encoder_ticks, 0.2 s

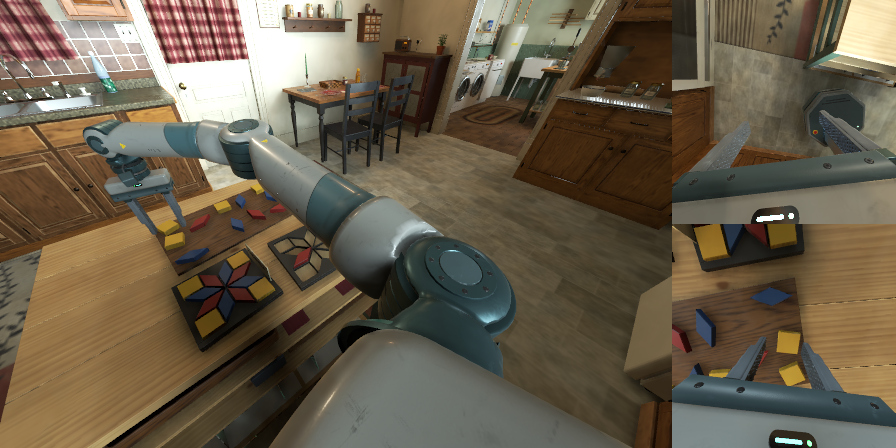R joints 95 21 -97 49 -82 90 -121, 794 -239 90, -2 1 -100, 54 84 -1, 66. L joints 2 113 17 126 120 -91 39, 378 440 258, 0 0 -100, 0 -100 0, 128. Torso joints 605. Base. Head -59 41. Camera 99 -70 539, 39 -65 -66, -85 -52 0
3129,2292,945,2602,1110,3070,676,66,2073,3336,2239,3483,3409,1018,2496,128,605,0,0,2048,1382,2514

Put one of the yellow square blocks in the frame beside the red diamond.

3103,2246,945,2510,1100,3046,614,66,2073,3336,2239,3483,3410,1018,2497,128,605,0,0,2048,1382,2514
